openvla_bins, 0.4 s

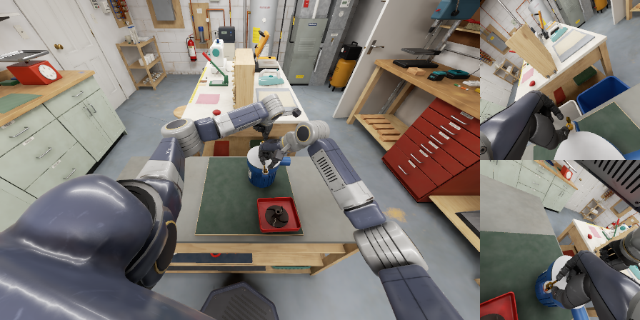R 106 17 638, 0 69 72, -69 -52 50, 5, tips 15 33 124, 16 62 125, 6 44 74, -10 40 66, -21 39 59. L 115 -112 761, 0 69 72, 6 72 -69, 6, tips 15 -32 123, 16 -63 125, 6 -44 73, -10 -40 65, -21 -39 59. Base. Head 31 46. Camera 687, 0 -69 -72

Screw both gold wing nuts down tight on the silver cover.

128 128 128 128 128 128 19 128 128 128 128 128 128 128 128 128 129 128 128 128 128 128 128 128 128 128 128 128 7 128 133 130 128 124 130 128 128 130 128 128 130 128 129 129 128 128 128 128 128
